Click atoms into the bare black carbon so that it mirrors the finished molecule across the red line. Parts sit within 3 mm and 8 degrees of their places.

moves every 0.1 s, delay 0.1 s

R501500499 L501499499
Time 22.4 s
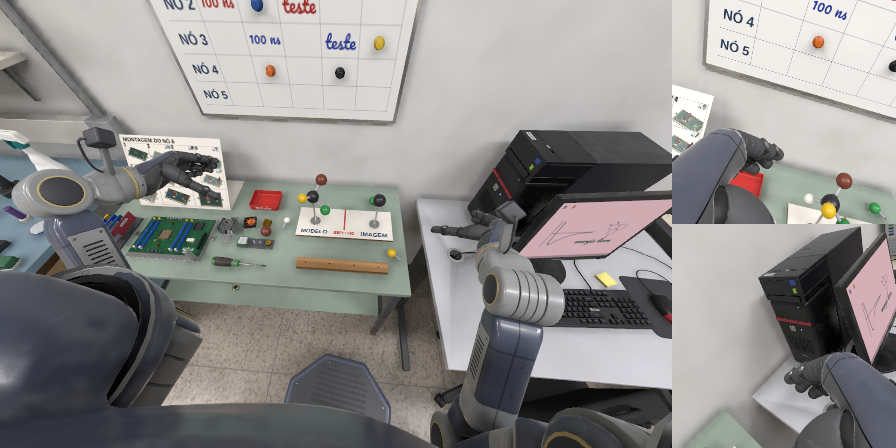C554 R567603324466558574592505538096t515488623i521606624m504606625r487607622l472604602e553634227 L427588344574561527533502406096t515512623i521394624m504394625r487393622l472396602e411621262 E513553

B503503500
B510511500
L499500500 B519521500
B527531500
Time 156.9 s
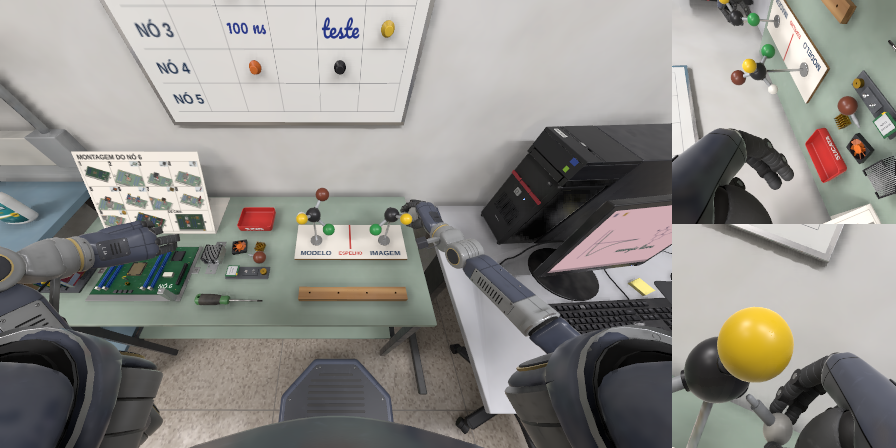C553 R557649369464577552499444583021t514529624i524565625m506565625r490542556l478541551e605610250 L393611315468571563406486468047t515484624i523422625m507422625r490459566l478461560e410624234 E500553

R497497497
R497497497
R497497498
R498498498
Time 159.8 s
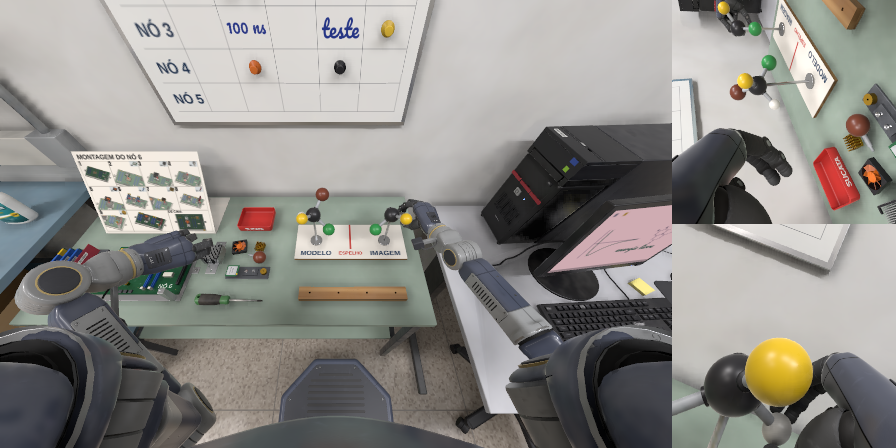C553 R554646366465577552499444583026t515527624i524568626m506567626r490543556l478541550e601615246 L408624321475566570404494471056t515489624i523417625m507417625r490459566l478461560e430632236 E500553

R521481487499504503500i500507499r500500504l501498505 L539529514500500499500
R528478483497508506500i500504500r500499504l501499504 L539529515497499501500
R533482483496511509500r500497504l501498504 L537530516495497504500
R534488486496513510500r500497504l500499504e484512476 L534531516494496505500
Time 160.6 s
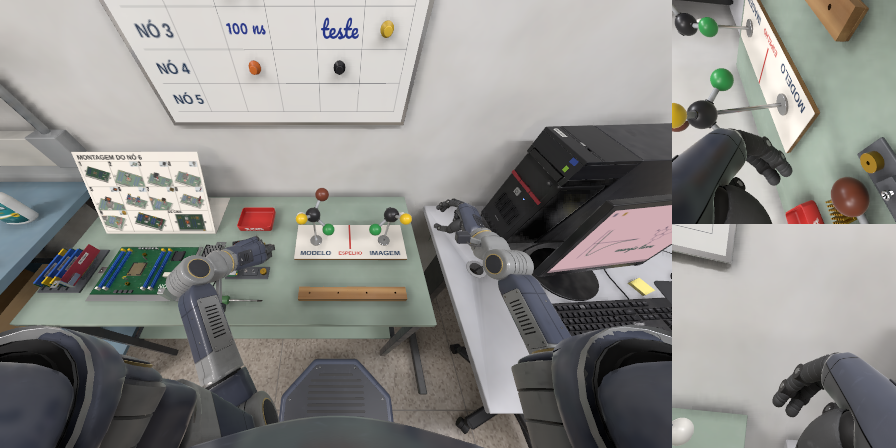C553 R579634356464575556531453583041t515519624i524575626m506574626r490541565l478539559e598617229 L435653334468571563406487468057t515489624i523417625m507417625r490459566l478461560e460632233 E500553

L497512503
hold
hold
hold
hold
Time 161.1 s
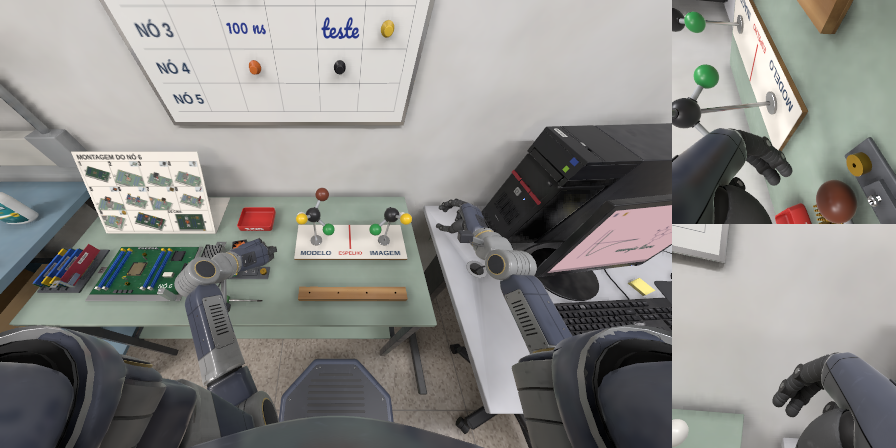C553 R579634356464575556532454583041t515519624i524575626m506574626r490540566l479539560e597617228 L434657336468571563406487468057t515489624i523417625m507417625r490459566l478461560e460632233 E500553

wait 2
L498500499
hold
R499499499
hold
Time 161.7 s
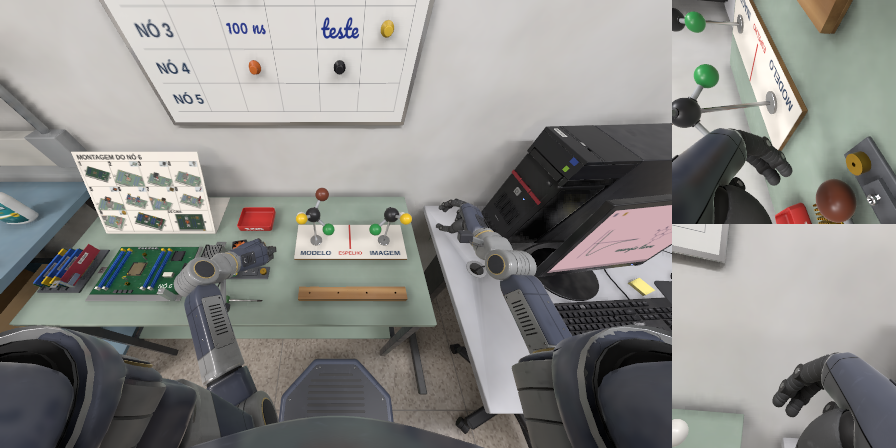C553 R579634356464575556532454583041t515519624i524575626m506574626r490540566l479539560e597617228 L434657336468571563406487468057t515489624i523417625m507417625r490459566l478461560e460632233 E500553

hold
L497513504
L495526508
L495528508500501501500
L496524507
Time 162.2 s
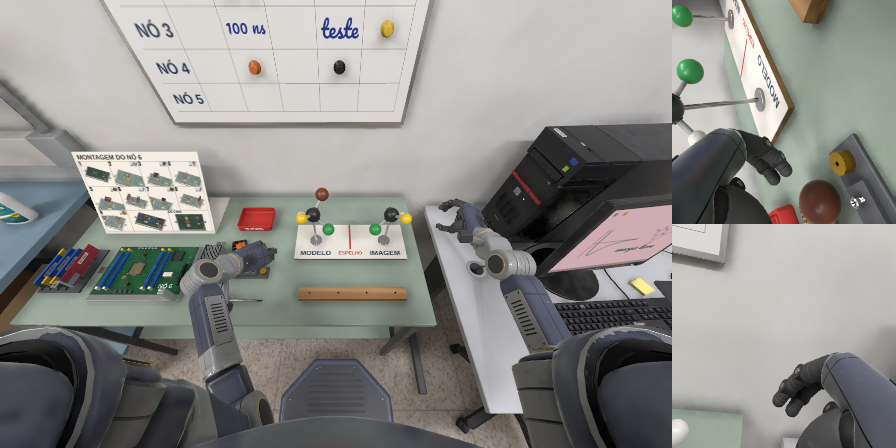C553 R579634356464575556532454583041t515519624i524575626m506574626r490540566l479539560e597617228 L432665338468571563406487468057t515489624i523417625m507417625r490459566l478461560e458633233 E500553

L497517504
L498510502
L499504500
hold
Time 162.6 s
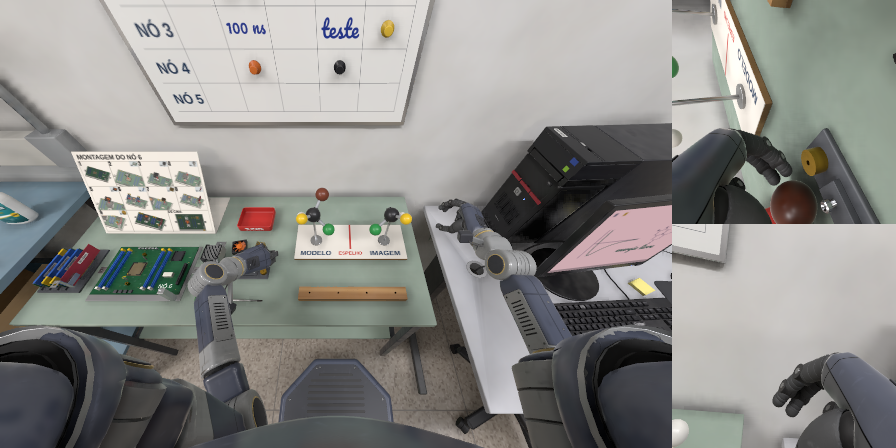C553 R579634356464575556532454583041t515519624i524575626m506574626r490540566l479539560e597617228 L432671340468570563406486468057t515489624i523417625m507417625r490459566l478461560e455633234 E500553

hold
hold
L500501500t500490500i500508500m500508500
L500502500t500487500i500512500m500512500
Lt500488500i500512500m500512500
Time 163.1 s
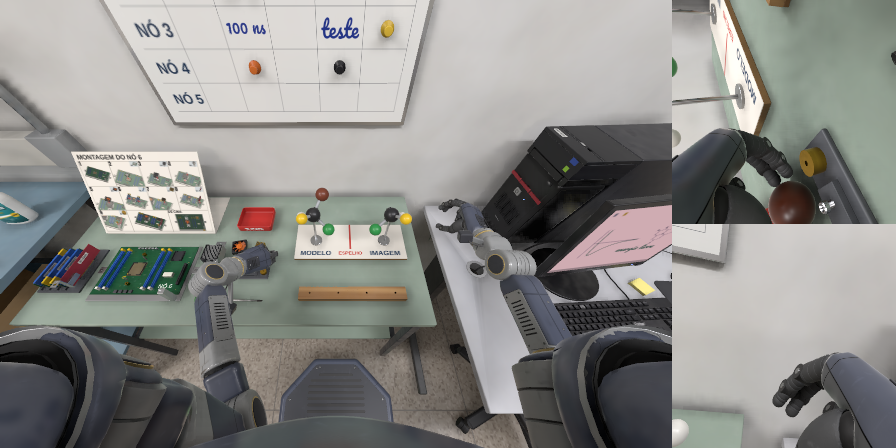C553 R579634356464575556532454583041t515519624i524575626m506574626r490540566l479539560e597617228 L432672340468570563406486468048t515485625i523421625m507422625r490459566l478461560e454633234 E500553

Lt500499500i500501500m500501500
Lt501494499i500501500m499501499r500500499l501500499
Lt501487497i500503499m499503498r500500497l501500497
Lt501486497i500506499m500505498
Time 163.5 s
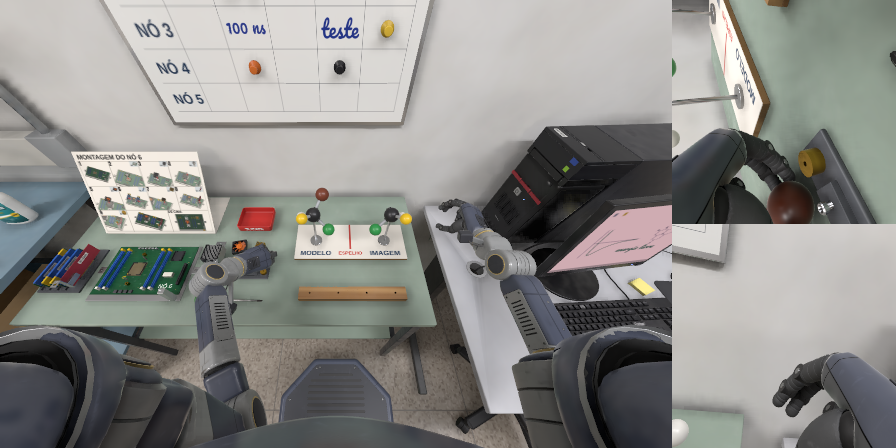C553 R579634356464575556532454583041t515519624i524575626m506574626r490540566l479539560e597617228 L432672340468570563406486468040t515481625i524426626m507426625r490459566l479461560e454633234 E500553

L500499499t501486497i499509498m500508498r500500497l501500497
L500497499r500500497l501499497
L500493498
L501487496r500500497l500500498
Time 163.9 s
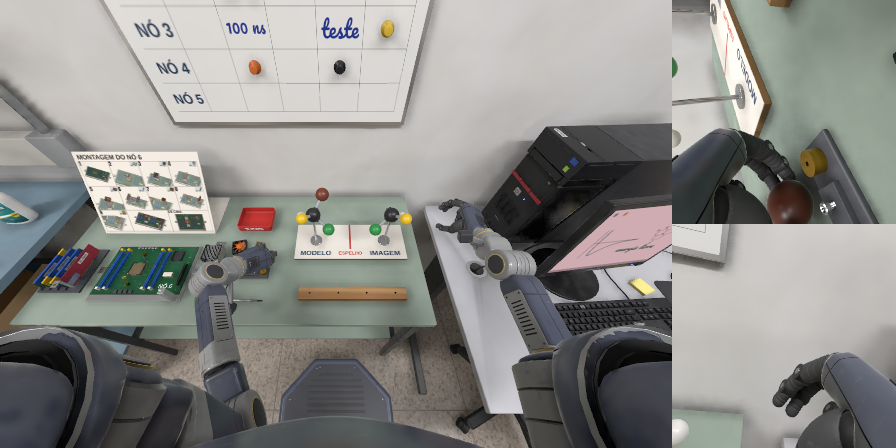C553 R579634356464575556532454583041t515519624i524575626m506574626r490540566l479539560e597617228 L432671340468570563406486468038t515479624i524426625m506426625r490459561l479460555e454633234 E500553

L502482495i499508499l500500498
L502478494r500499497l500500498
L502477493
L501485496
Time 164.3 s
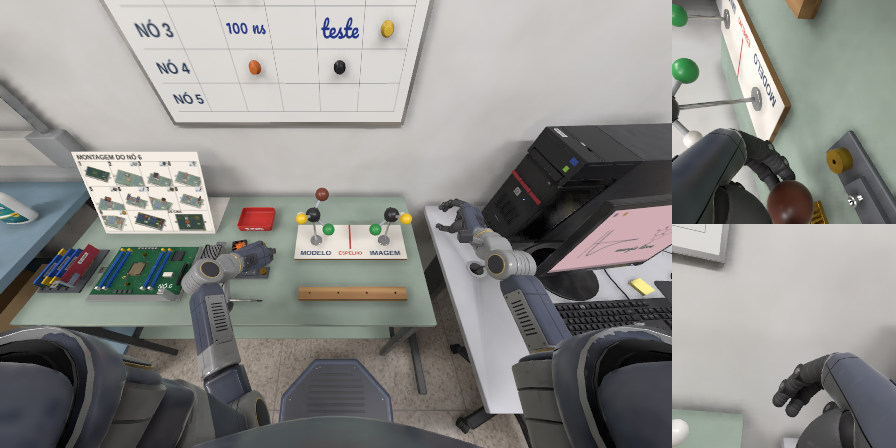C553 R579634356464575556532454583041t515519624i524575626m506574626r490540566l479539560e597617228 L433663338468570564406486468038t515479624i524426625m506427625r490459558l479460553e456633233 E500553

Lr500499498l500499499
L499500499
hold
L500497499499500499500
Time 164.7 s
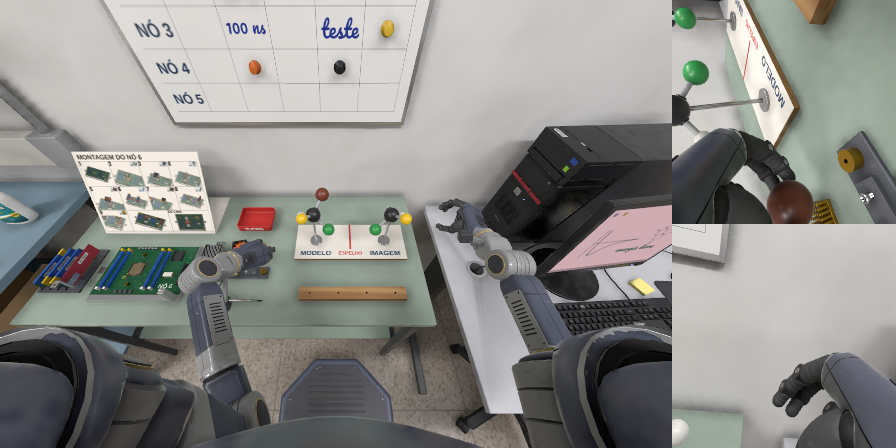C553 R579634356464575556532454583041t515519624i524575626m506574626r490540566l479539560e597617228 L433660338468570563406486468038t515479624i524426625m506427625r490458556l479459552e456633233 E500553

L504485501498499498500r499499499l500499499
L508472505498499497500
L513461509495498494500
L517455511493497491500e427496522
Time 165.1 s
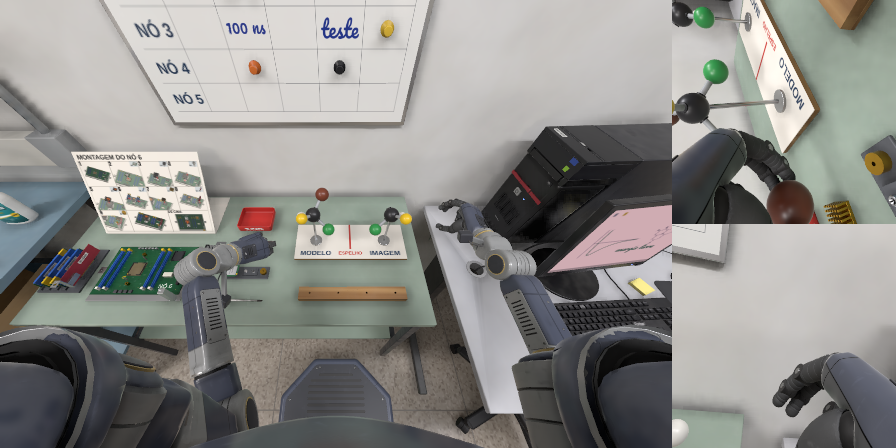C553 R579634356464575556532454583041t515519624i524575626m506574626r490540566l479539560e597617228 L436652339470574560406489468038t515479624i524426625m506427625r490457556l478458551e450634234 E500553

L519453512491496488500e424487533
L519455513490495487500
L523457515490494486500
R500500499 L525462516489493486500
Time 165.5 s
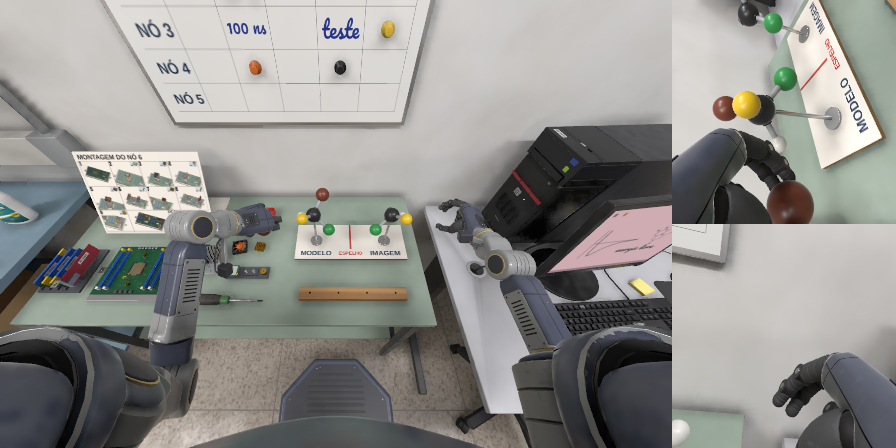C553 R579634356464575556532454583041t515519624i524575626m506574626r490540566l479539560e598617228 L445632345480586547407500462038t515479624i524426625m506427625r490457555l478458551e420629248 E500553

L526468516489493486500
L527473516490493486500
L527477516490493487500
L527480516490493487500
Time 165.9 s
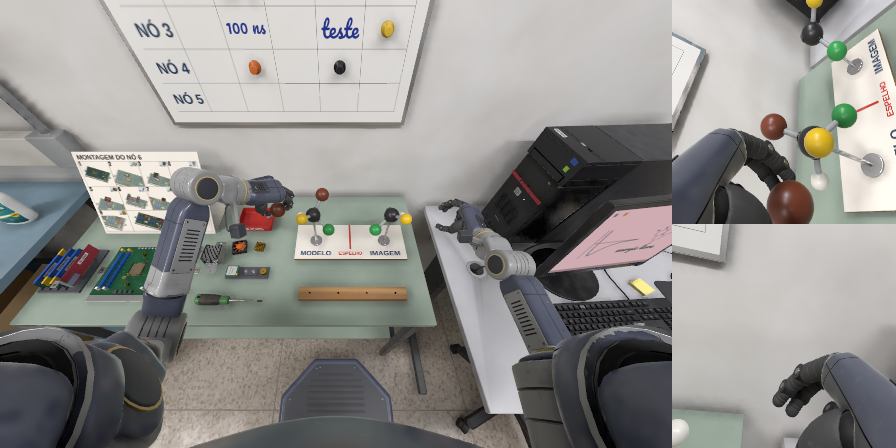C553 R579634356464575556532454583041t515519624i524575626m506574626r490540566l479539560e597617228 L457619352495595530413511452038t515479624i524426625m506427625r490457555l478458551e411619268 E500553

L527483516491492487500
L527486515491492487500
L527488515490492487500t500486497
L526489515490492487500
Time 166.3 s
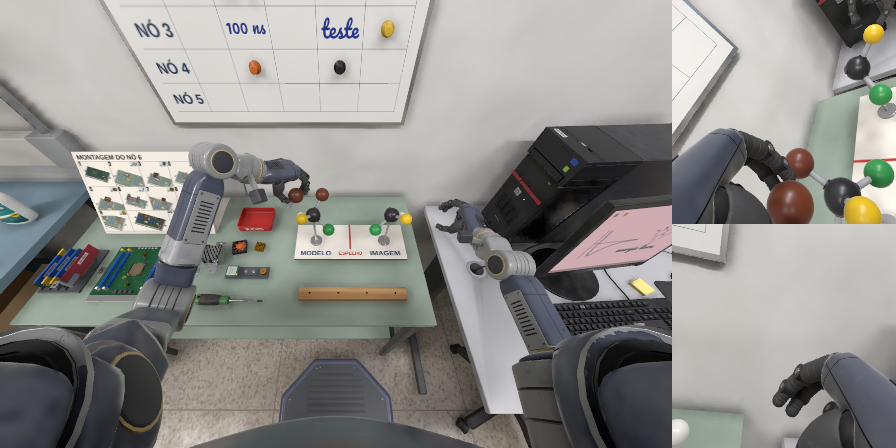C553 R579634356464575556532454583041t515519624i524575626m506574626r490540566l479539560e597617228 L469613358509598517421518441038t515479624i524426625m506427625r490457555l478458551e414613281 E500553

L526491515491491487500
L526492515491491487500
L526493515491491488500e512492514
L527494514490491488500e512493513
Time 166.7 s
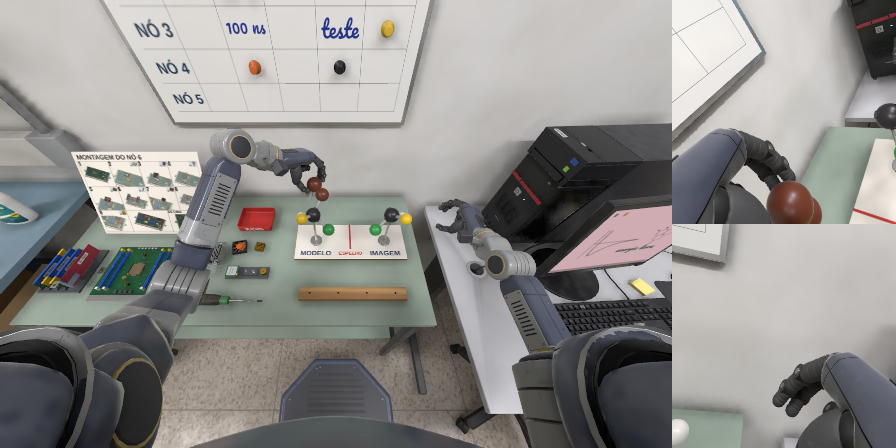C553 R579634356464575556532454583041t515519624i524575626m506574626r490540566l479539560e597617228 L483609366530595503436522427038t514479624i524427625m506427625r490457555l478458551e420609288 E500553

L527495514490491488500
L527496514491491488500
L528496514491490488500
L528498513490490488500
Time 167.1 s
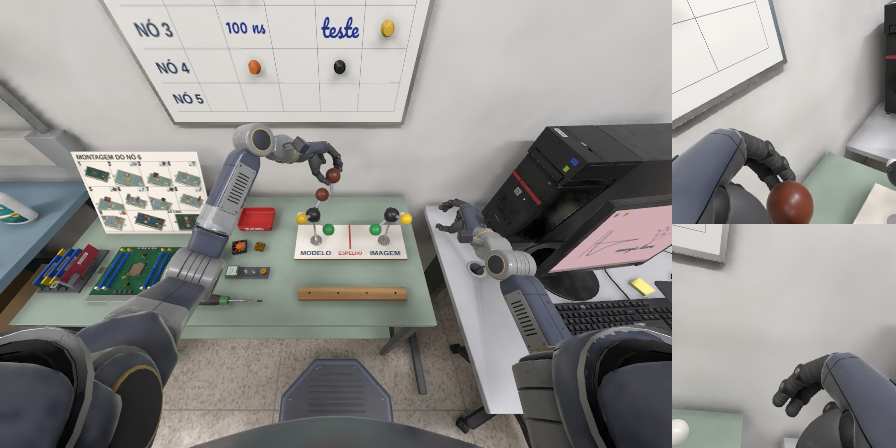C553 R579634356464575556532454583041t515519624i524575626m506574626r490540566l479539560e597617228 L496606373547588494451521415038t514479624i524427625m506427625r490457555l478458551e426606294 E500553

L530500513491490488500
L531502512491490488500
L532507511490490488500
L533513509490490489500
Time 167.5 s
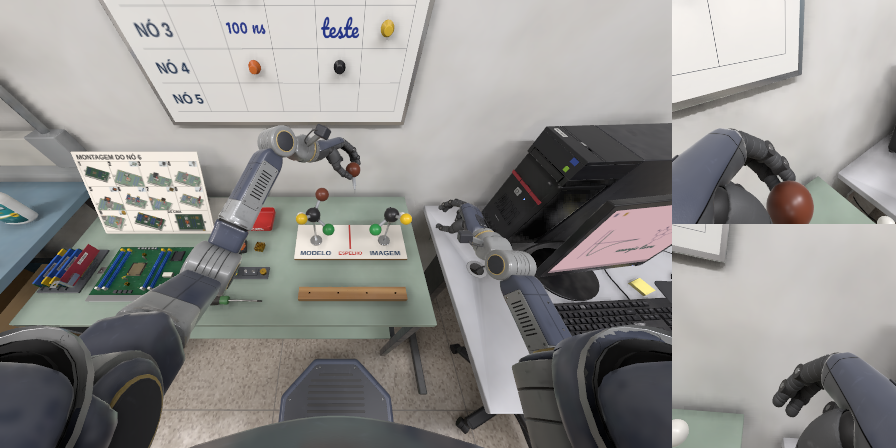C553 R579634356464575556532454583041t515519624i524575626m506574626r490540566l479539560e597617228 L511607379564576490468514406038t514479624i524427625m506427625r490457555l478458551e435605297 E500553

L532523504491490489500
L529530499491490489500
L524531493493492492500e511513489
L519525490495494494500
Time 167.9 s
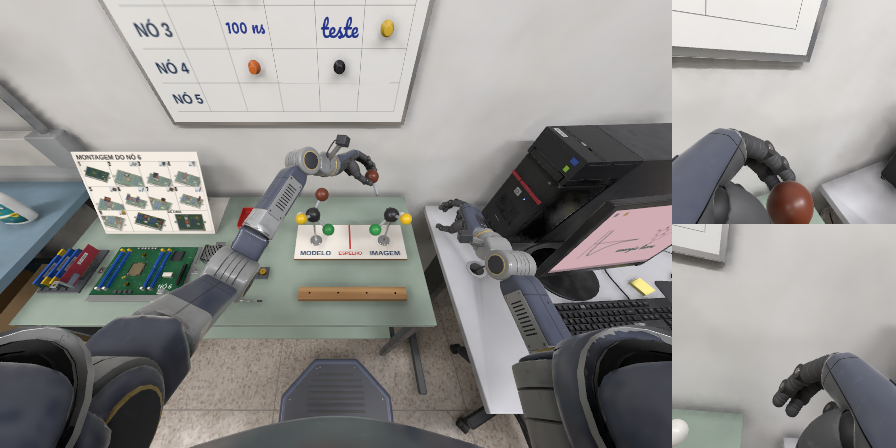C553 R579634356464575556532454583041t515519624i524575626m506574626r490540566l479539560e597617228 L525617380577563489483504401038t514479624i524427625m506427625r490457555l478458551e443609295 E500553

L512517489
L506509490
L502503494
hold
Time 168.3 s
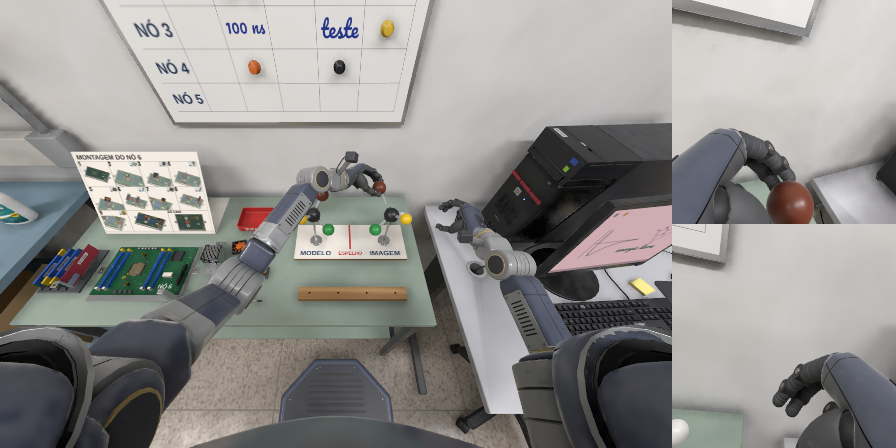C553 R579634356464575556532454583041t515519624i524575626m506574626r490540566l479539560e597617228 L531624377580560490487501401038t514479624i524427625m506427625r490457555l478458551e445613291 E500553

hold
hold
L500501496499500499500
L502502494498500498500
L502502495
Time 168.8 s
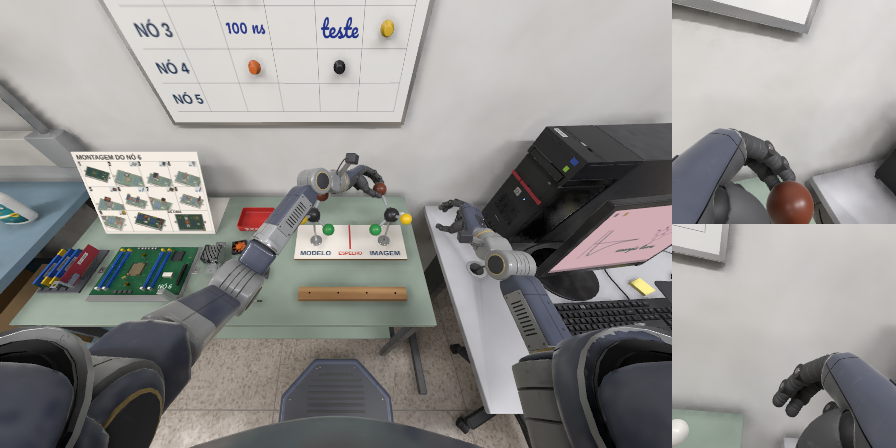C553 R579634356464575556532454583041t515519624i524575626m506574626r490540566l479539560e597617228 L531625376580559490487500401038t514479624i524427625m506427625r490457555l478458551e445614290 E500553

L501501496
L501501496
L501501496
L500501497t502486497
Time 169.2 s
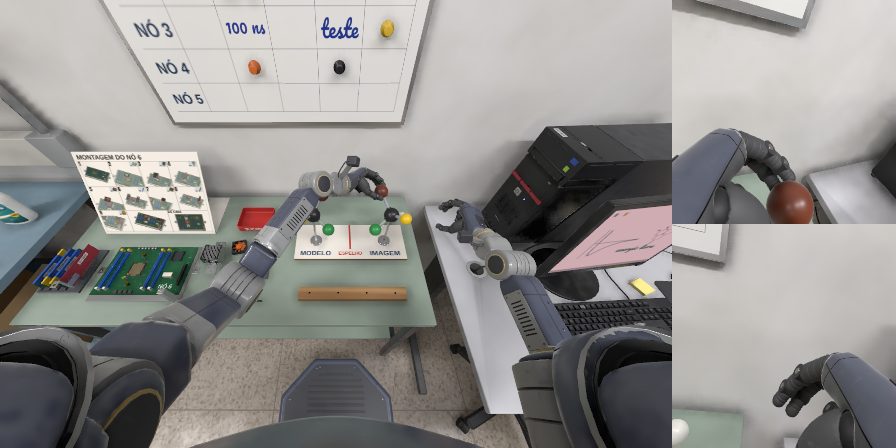C553 R579634356464575556532454583041t515519624i524575626m506574626r490540566l479539560e597617228 L532626375580558489487500401038t514479624i524427625m506427625r490457555l478458551e446615290 E500553

L500501497
hold
hold
hold
hold
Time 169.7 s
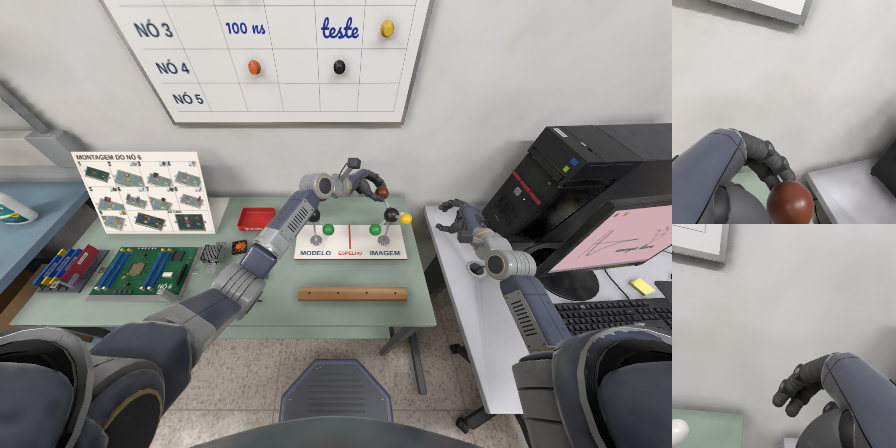C553 R579634356464575556532454583041t515519624i524575626m506574626r490540566l479539560e597617228 L533626374580558489487500401038t515479624i524427625m506427625r490457555l478458551e446615289 E500553

hold
L498498499
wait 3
L500500497i498509498m501506499
L501501495
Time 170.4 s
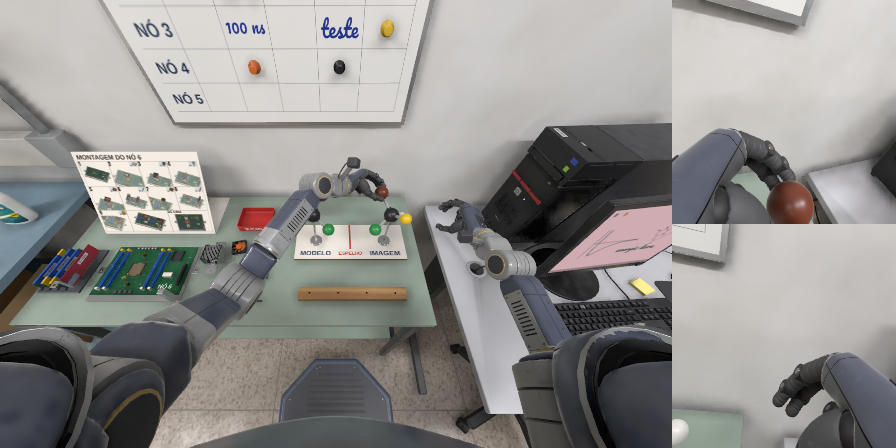C553 R579634356464575556532454583041t515519624i524575626m506574626r490540566l479539560e597617228 L532626374580558489487500401038t514479624i524427625m506427625r490457555l478458551e446615289 E500553

L501502494
L501502495
L501502496
L501502495
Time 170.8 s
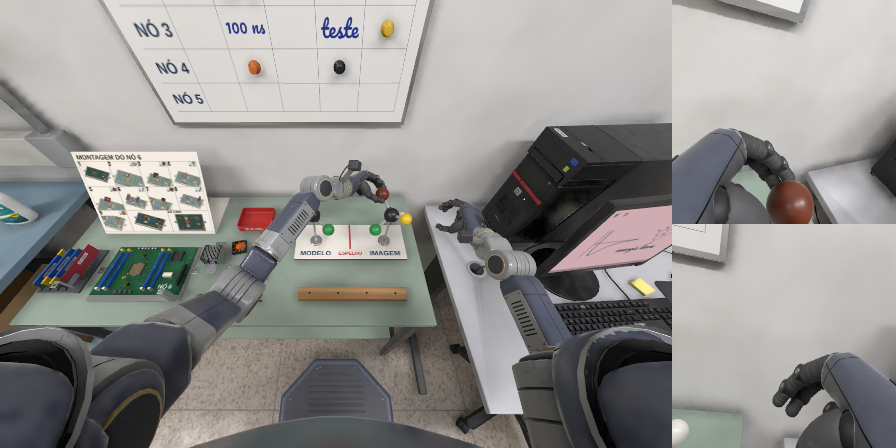C553 R579634356464575556532454583041t515519624i524575626m506574626r490540566l479539560e597617228 L533627373581558490487500401038t514479624i523426625m507426625r490457555l478458551e446616288 E500553

hold
L500501496
L499500498
L499499499
L498497500
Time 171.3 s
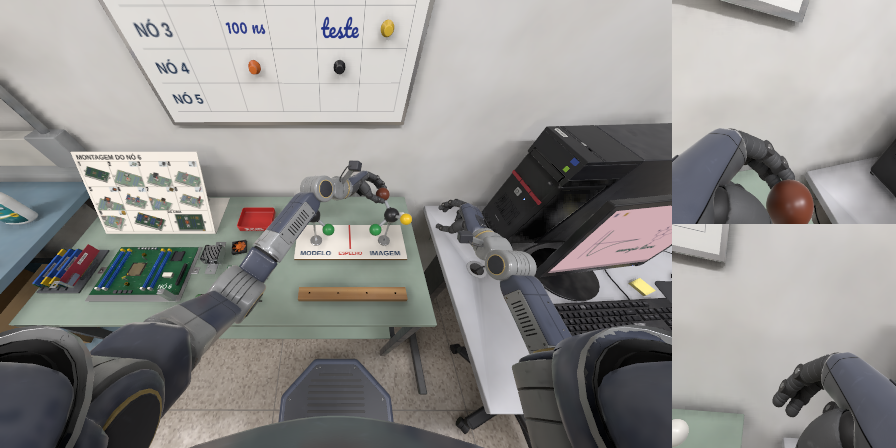C553 R579634356464575556532454583041t515519624i524575626m506574626r490540566l479539560e597617228 L533627373580558490487500401038t515479624i523426625m507426625r490457555l478458551e446616288 E500553

L497496502
hold
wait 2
L498498499t501493499i500504499m500503499
L498499498t500499500i500499500m500500501
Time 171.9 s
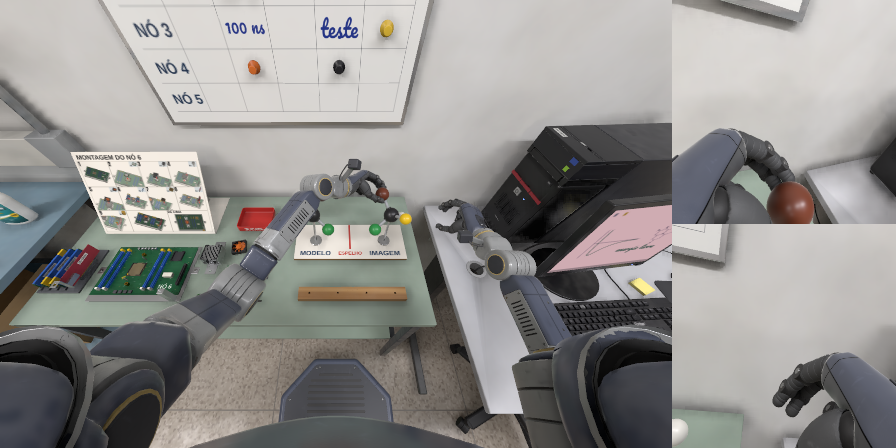C553 R579634356464575556532454583041t515519624i524575626m506574626r490540566l479539560e597617228 L533627373580559489487499401038t514480624i523427625m507427625r490457555l478458551e446616289 E500553

Lt500501500i500498500m500498500
L498498499t500503500i500498500m500497500
L493495500t500504500i500497500m500496499
L487490502t500508500i500493500m500492500r500501502l500501501
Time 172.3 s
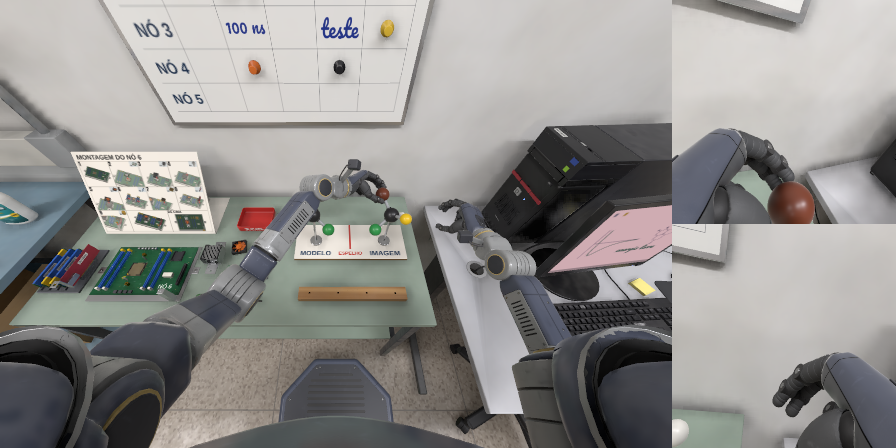C553 R579634356464575556532454583041t515519624i524575626m506574626r490540566l479539560e597617228 L533627373580558489487500401042t514482624i523425625m507425626r490457555l478458551e446616288 E500553

L482483502500499502500t501508500i500492500m500492500r500502506l501502505
L480478498500497504500r500501504l500501504
L483474482500493506500i501497500r500502504l501502504
L487471465499489507500r500501505l501501504
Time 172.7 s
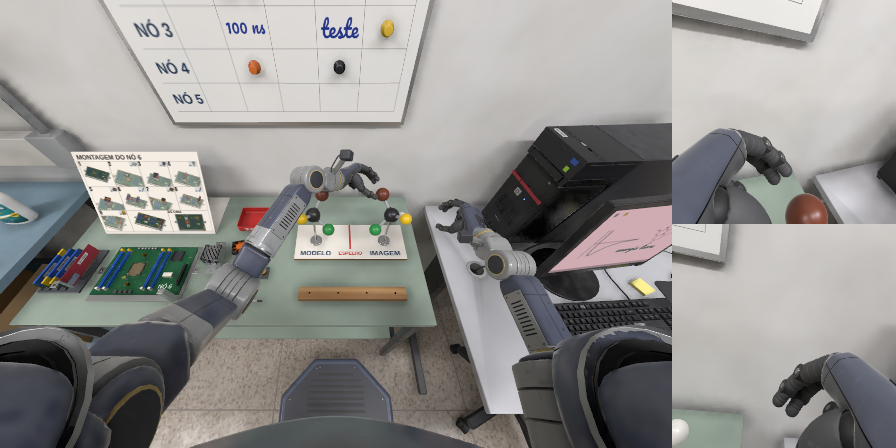C553 R579634356464575556532454583041t515519624i524575626m506574626r490540566l479539560e597617228 L527621374579560491489500401057t514489624i523417625m507417626r490459559l478460554e443615289 E500553

L489471456499486505500l501501504
L488472454500484502500i500499500m499500500r500499503
L489474459500487499500r500500502e500511484
L492478468500491498500
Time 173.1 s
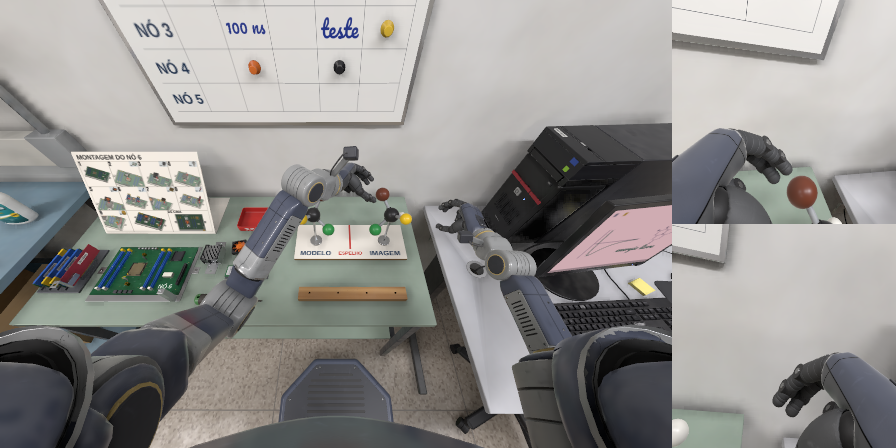C553 R579634356464575556532454583041t515519624i524575626m506574626r490540566l479539560e597617228 L520608358575566507511499401060t515491624i524416625m507416626r490460565l479461559e442621281 E500553

L495488482500495499500r500500501l500500501
hold
hold
hold
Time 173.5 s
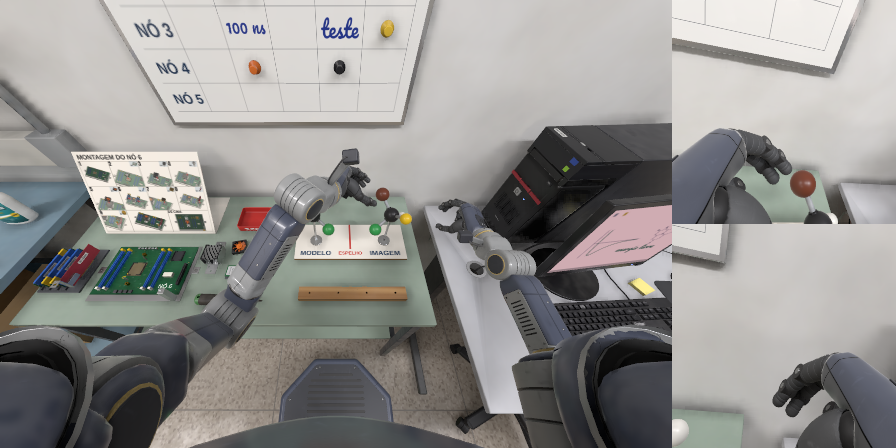C553 R579634356464575556532454583041t515519624i524575626m506574626r490540566l479539560e597617228 L518602350575565515520499402061t515491624i524415625m506415626r490460566l479461560e442623278 E500553

hold
L499499498
L500499498
L500499498
hold
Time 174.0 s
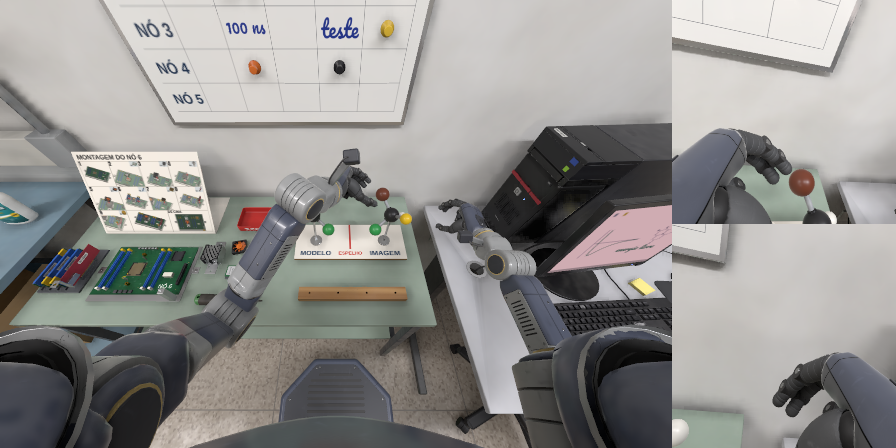C553 R579634356464575556532454583041t515519624i524575626m506574626r490540566l479539560e597617228 L518602349575565514520499402061t515491624i524415625m506415626r490460566l479461560e442623278 E500553

hold
hold
hold
hold
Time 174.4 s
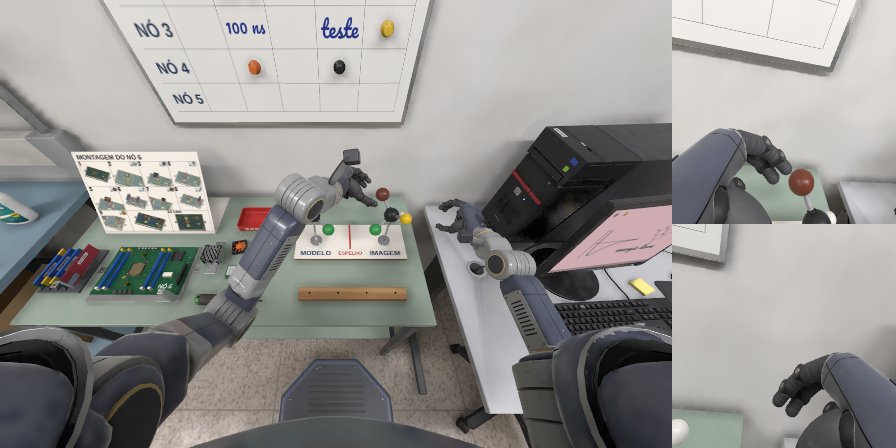C553 R579634356464575556532454583041t515519624i524575626m506574626r490540566l479539560e597617228 L518602349575565514519499402061t515491624i524415625m506415626r490460566l479461560e442623278 E500553

hold
hold
hold
hold
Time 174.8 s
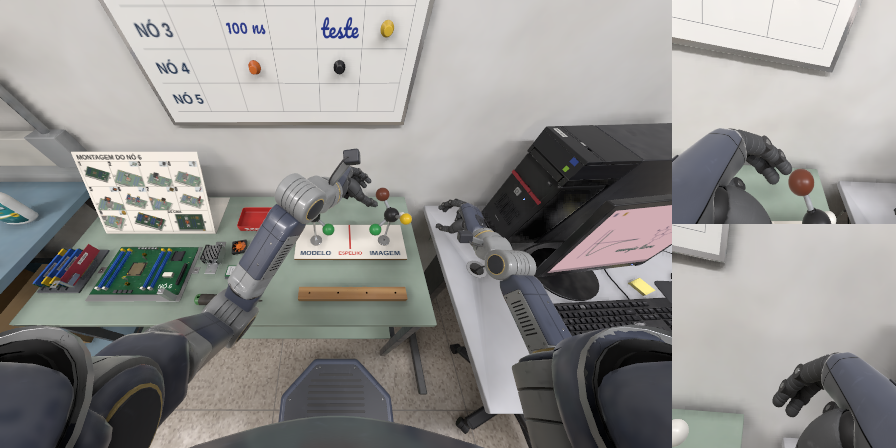C553 R579634356464575556532454583041t515519624i524575626m506574626r490540566l479539560e597617228 L518602349575565514519499402061t515491624i524415625m506415626r490460566l479461560e442623278 E500553

done
